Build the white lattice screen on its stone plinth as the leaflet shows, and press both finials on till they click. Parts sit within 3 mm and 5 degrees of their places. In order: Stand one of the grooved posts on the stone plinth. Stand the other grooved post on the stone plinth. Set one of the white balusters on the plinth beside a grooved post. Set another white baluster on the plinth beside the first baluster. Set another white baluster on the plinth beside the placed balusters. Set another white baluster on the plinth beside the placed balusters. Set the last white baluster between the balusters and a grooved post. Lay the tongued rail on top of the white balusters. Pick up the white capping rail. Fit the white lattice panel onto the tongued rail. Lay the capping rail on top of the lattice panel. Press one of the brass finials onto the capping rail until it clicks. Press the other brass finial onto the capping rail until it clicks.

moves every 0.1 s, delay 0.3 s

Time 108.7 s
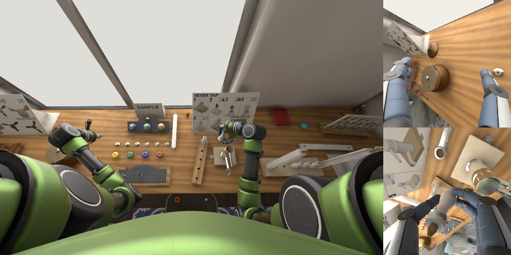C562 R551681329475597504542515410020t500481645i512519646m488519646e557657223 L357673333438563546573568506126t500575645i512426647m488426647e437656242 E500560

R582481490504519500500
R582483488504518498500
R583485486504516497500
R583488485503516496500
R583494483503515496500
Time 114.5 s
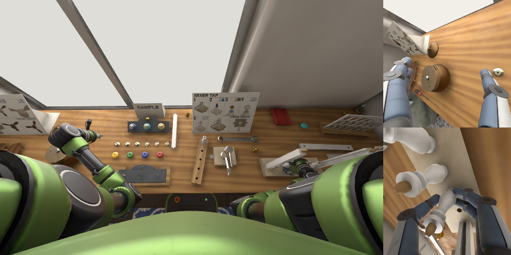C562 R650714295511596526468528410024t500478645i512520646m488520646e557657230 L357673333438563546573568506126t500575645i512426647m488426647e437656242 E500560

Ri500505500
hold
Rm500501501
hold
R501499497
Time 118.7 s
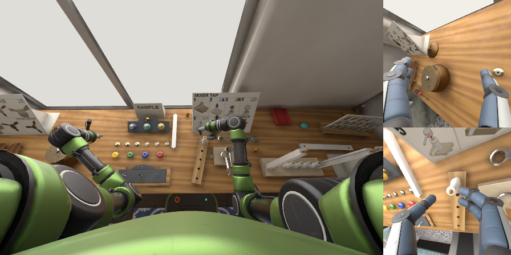C562 R525693337472596506593529478041t500470645i512529646m488529647e559657236 L357673332438563546573568506126t500575645i512426647m488426647e437656242 E500560

hold
hold
R500501500
hold
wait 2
R501504498
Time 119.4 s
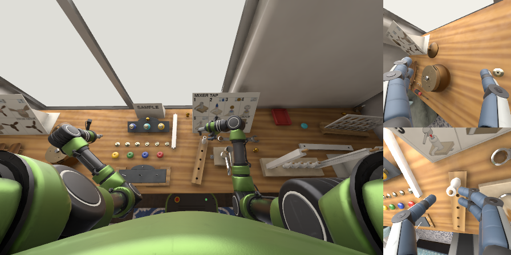C562 R525693337471596507593529478041t500470645i512529646m488529647e559657236 L357673332438563546573568506126t500575645i512426647m488426647e437656242 E500560

R501511498
R501519498
R500528498
R500534498
R500537499
R501538499501499499500
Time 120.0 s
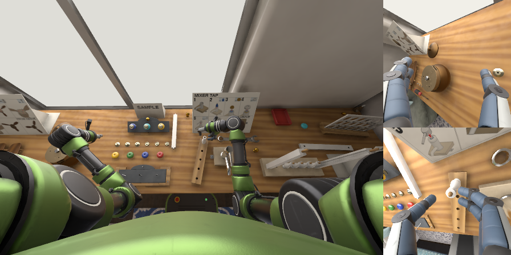C562 R525696337471596507593529478041t500470645i512529646m488529647e559657236 L357673333438563546573568506126t500575645i512426647m488426647e437656242 E500560

R501535499
R500530498
R500519498
R500510498
hold
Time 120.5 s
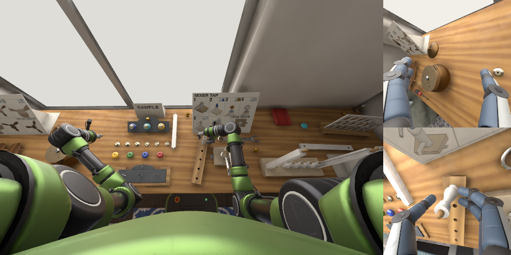C562 R525710337472596507594529479041t500470645i512529646m488529647e559657236 L357673332438563546573568506126t500575645i512426647m488426647e437656242 E500560

hold
hold
Rt500508500i500492500m500491500
Rt500512500i500489500m500487500
Rt500512500i500489500m500487500
Rt500505500i500490500m500494499
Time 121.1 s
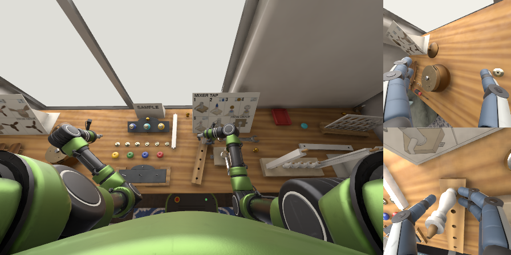C562 R525715337472596507594529479041t500470645i512529646m488528647e559657236 L357673332438563546573568506126t500575645i512426647m488426647e437656242 E500560

Rt500499500i500496500m500499499
Rt500503499i500501500m500496499
Rt500508498i500499499m500494499
Rt500511496i500496498m500492498
Rt500511496i500494498m500491497
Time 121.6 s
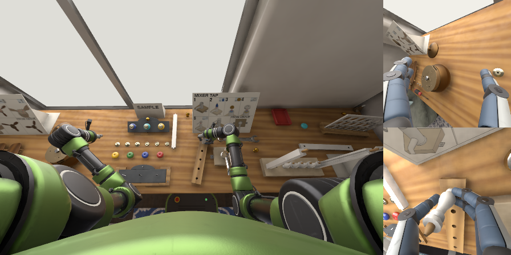C562 R525715337472596507594529479022t500478646i512517647m488519647e559657236 L357673332438563546573568506126t500575645i512426647m488426647e437656242 E500560

Rm500490497
Rt500508497
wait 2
R501492498
R502482498500500501500
R509470497500502502500
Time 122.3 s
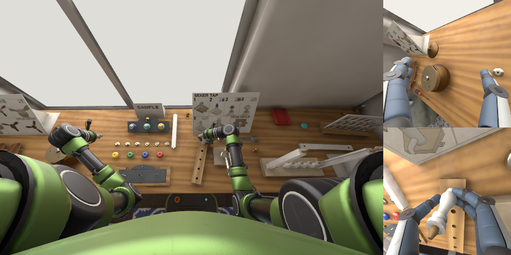C562 R525715337472596507594529479020t500481645i512518646m488519647e559657236 L357673332438563546573568506126t500575645i512426647m488426647e437656242 E500560

R518462497499504503500
R534457495499508504500
R548456494499511504500
R560459492499514504500
R565461492500516502500
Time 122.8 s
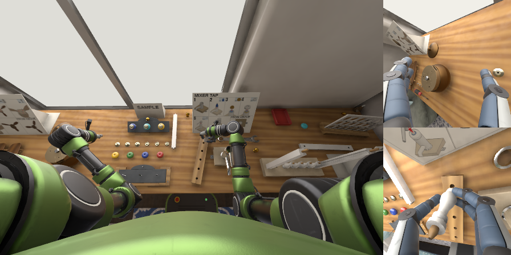C562 R528704337470595507592531477020t500481645i512518646m488519647e559657234 L357673332438563546573568506126t500575645i512426647m488426647e437656242 E500560

R569463491500517500500
R570464490501517499500
R571465489501517497500
R572467488501517496500
R573468487501518495500
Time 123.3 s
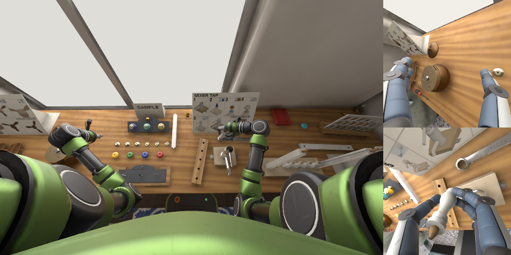C562 R553686334469594514584534458020t500481645i512517646m488519647e559657231 L357673333438563546573568506126t500575645i512426647m488426647e437656242 E500560

R574470486501518495500
R574471484501519496500
R575474483501519496500
R576478482501520498500
R578483480500520499500
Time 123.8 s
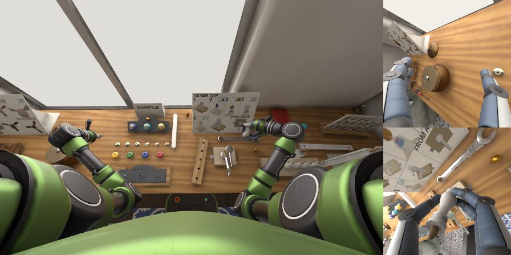C562 R586670329480595524571531437020t500481645i512517646m488519647e562657234 L357673333438563546573568506126t500575645i512426647m488426647e437656242 E500560

R578491479499521502500
R578500477498520504500
R573515473498520507500
R565528468498520508500
R551543461499520507500
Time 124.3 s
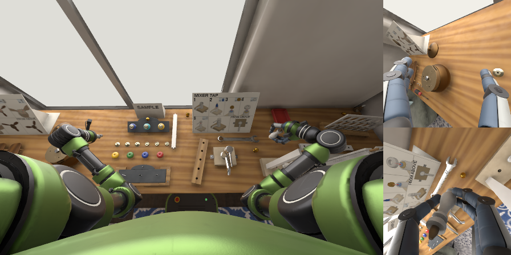C562 R614663323487595528552531420020t500481645i512517646m488519647e569656238 L357673333438563546573568506126t500575645i512426647m488426647e437656242 E500560

R536553456499519505500
R520561454499517502500
R509565456498515498500
R502565463496510495500
R499561471495505494500
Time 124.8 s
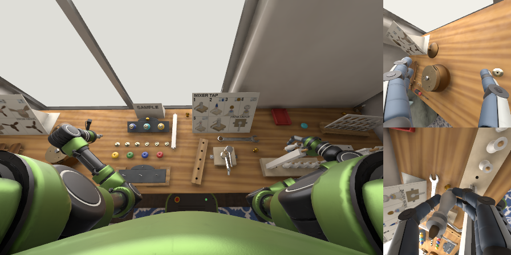C562 R637677308485594531524534409020t500481645i512517646m488519647e574656237 L357673333438563546573568506126t500575645i512426647m488426647e436656242 E500560

R499550481496501495500
R500538489
R500523494498500498500
hold
R500504497t500508498i500493497m500489496
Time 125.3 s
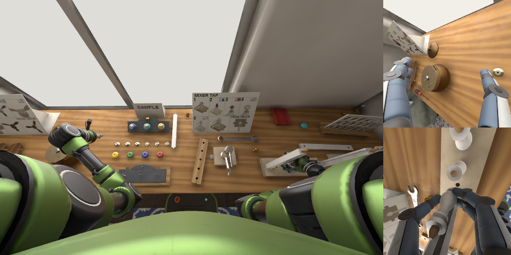C562 R638703296494596528516529406020t500481645i512517646m488519647e561657231 L357673333438563546573568506126t500575645i512426647m488426647e437656242 E500560

hold
hold
Ri500495499m500490497
R502501497
hold
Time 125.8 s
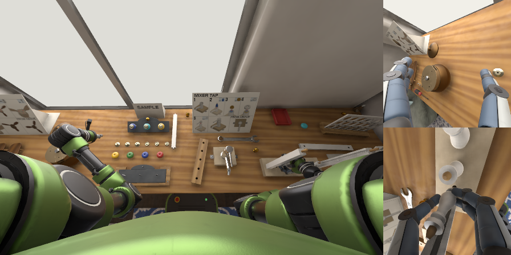C562 R637705295496596527517527405019t500481646i512516646m488518647e560657231 L357673333438563546573568506126t500575645i512426647m488426647e437656242 E500560

R502501496
hold
hold
hold
hold
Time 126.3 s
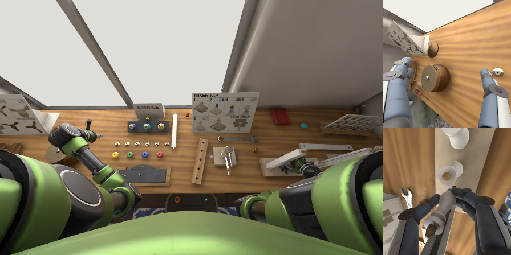C562 R638705295496596527517527405020t500481646i512517646m488518647e560657231 L357673333438563546573568506126t500575645i512426647m488426647e437656242 E500560

R501502497502500501500
R501504496504500501500
R501506496
R501508497
R501508498
R501507498
R500506497
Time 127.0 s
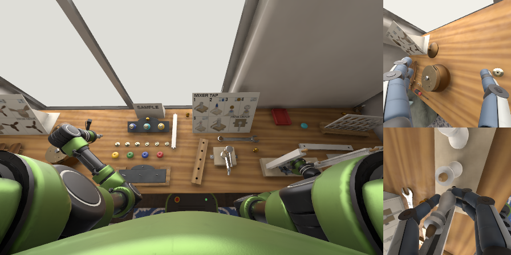C562 R638706295495595530516531406020t500481646i512517646m488518647e560657231 L357673333438563546573568506126t500575645i512426647m488426647e437656242 E500560

R501505497
R501505497
R501506498
R501507498
R501508498
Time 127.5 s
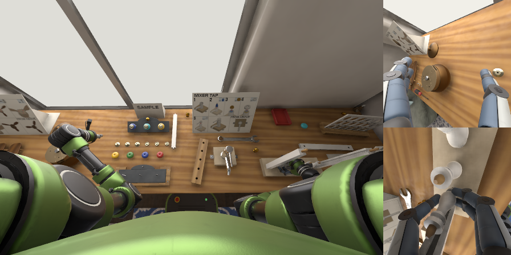C562 R638709295495595530516531406020t500481646i512517646m488518647e560657231 L357673333438563546573568506126t500575645i512426647m488426647e437656242 E500560

R501508497
R501508497
R501508497
R501509498
R501508498
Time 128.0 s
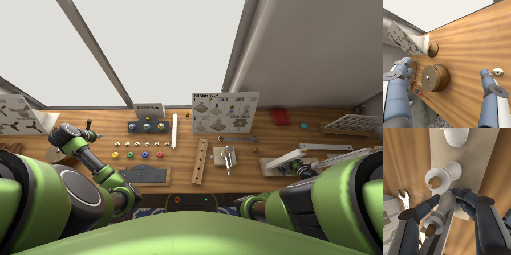C562 R638711295495595530516531406020t500481646i512517646m488518647e560657231 L357673333438563546573568506126t500575645i512426647m488426647e437656242 E500560

hold
R501503497
hold
hold
Rt500508497m500492497
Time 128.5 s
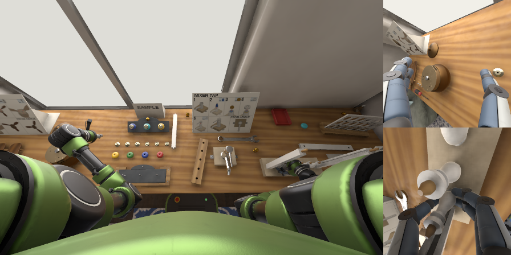C562 R638714295495595530516531406020t500481646i512517646m488518647e561657231 L357673333438563546573568506126t500575645i512426647m488426647e437656242 E500560

Rt500504499i500498499m500496499
Rt500499500i500501500m500501500
Rt500498500i500502500m500502500
Rt500497500i500503500m500503500
R501501498t500497500i500504500m500504500
Rt500491500i500510501m500510500
Rt500490500i500512501m500511500
Ri500510500
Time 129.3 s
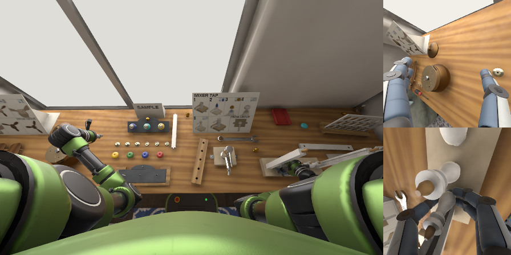C562 R638714295495595530516531406025t500477646i512519646m488520647e561657231 L357673333438563546573568506126t500575645i512426647m488426647e437656242 E500560

hold
hold
hold
Ri500501500
hold
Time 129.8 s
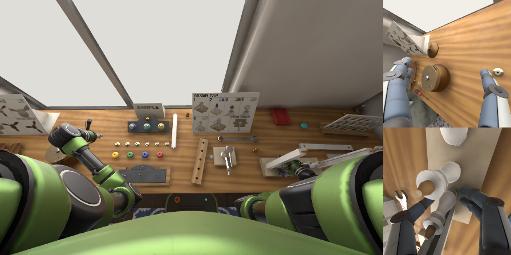C562 R638714295495595530516531406047t500467646i512531646m488532647e561657231 L357673333438563546573568506126t500575645i512426647m488426647e437656242 E500560

hold
R501493497
R501483497
R501470497
R501462498
R501456500500499501500
R502453503500497501500
R502449512499494503500
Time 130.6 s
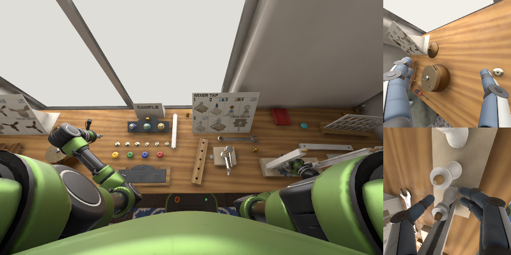C562 R638707295495595530516531406048t500467646i512532646m488532647e560657231 L357673333438563546573568506126t500575645i512426647m488426647e437656242 E500560

R502446524498490504500
R498443536498486503500
R491443544499484500500
R478447546501483496500
R464453545502484494500
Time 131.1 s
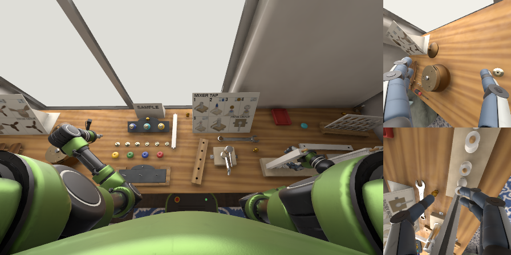C562 R638685301490595528523530407048t500467646i512532646m488532647e566657233 L357673333438563546573568506126t500575645i512426647m488426647e437656242 E500560

R449464539504484494500
R438476534505485495500
R430489528505485498500
R427500524504485501500
R425508521502485504500
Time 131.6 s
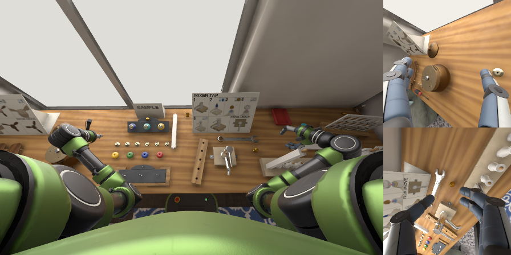C562 R624665320491596527547528416048t500467646i512532646m488532647e575656240 L357673333438563546573568506126t500575645i512426647m488426647e437656242 E500560

R425514520500484505500
R425518518499484505500
R425521517499483505500
R425523515498483505500
R425523514498483505500
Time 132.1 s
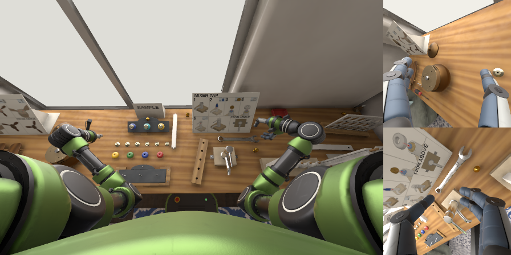C562 R593665332483595526564531429048t500467646i512532646m488532647e565657237 L357673333438563546573568506126t500575645i512426647m488426647e437656242 E500560

R424524513498483504500
R424524513498483503500
R423525512498483501500
R423525511498483500500
R423526511499484498500
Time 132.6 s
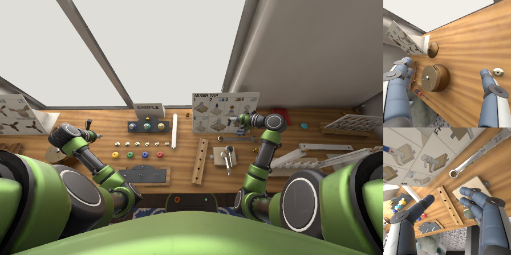C562 R560673339473595518578532446048t500467646i512532646m488532647e561657236 L357673333438563546573568506126t500575645i512426647m488426647e437656242 E500560

R423526511500484497500
R422526509501485496500
R422526509502485495500
R422527508503486494500
R422528508504486492500
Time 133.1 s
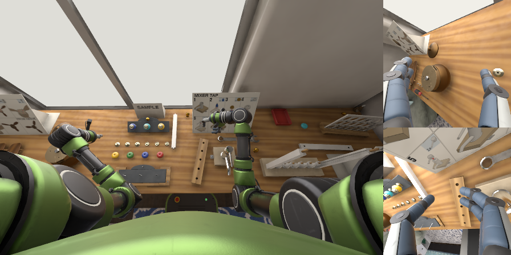C562 R527683345472596508589529466048t500467646i512532646m488532647e559657241 L357673332438563546573568506126t500575645i512426647m488426647e437656242 E500560

R423530507505486490500
R424533507506487488500
R431535506507488486500
R440535506509489485500
R456532506508491488500
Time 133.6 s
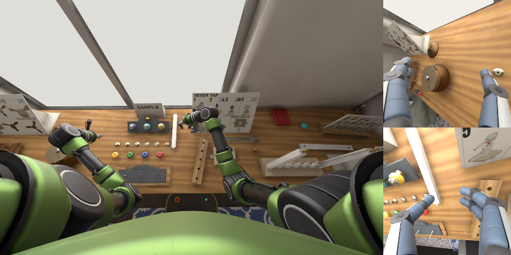C562 R494694349482598507597519486048t500467646i512532646m488532647e552654252 L357673332438563546573568506126t500575645i512426647m488426647e437656242 E500560

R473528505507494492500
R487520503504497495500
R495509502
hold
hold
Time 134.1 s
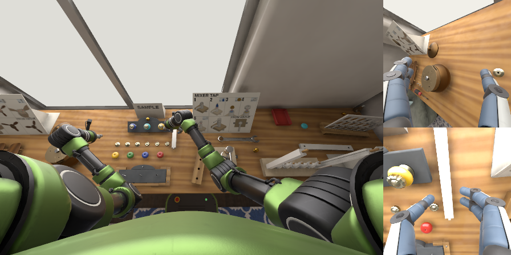C562 R474708352499599514600501500048t500467646i512532646m488532647e539649262 L357673332438563546574568506126t500575645i512426647m488426647e438656241 E500560

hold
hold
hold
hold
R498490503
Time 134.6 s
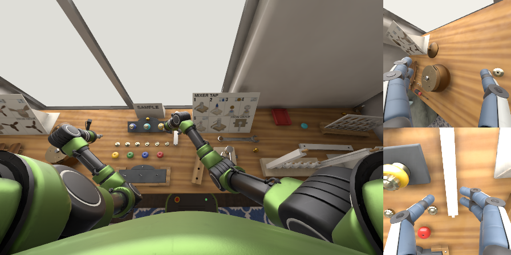C562 R474711352501599514600499501048t500467646i512532646m488532647e538649263 L357673332438563546573568506126t500575645i512426647m488426647e437656242 E500560

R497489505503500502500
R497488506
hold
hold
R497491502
